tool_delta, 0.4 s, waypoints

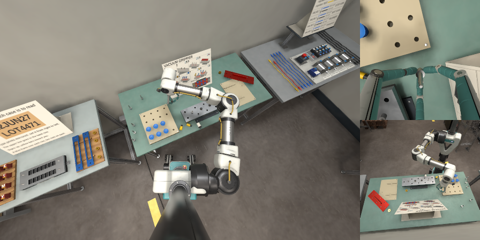R -67 853 488, 0 100 0, 37 0 93, 15, tips 0 -13 198, 13 7 199, -12 7 199. Base. Camera 957, 0 93 36, 100 0 0

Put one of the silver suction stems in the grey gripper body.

R354569477500499474486t500508498i488494496m512493495 B500500500
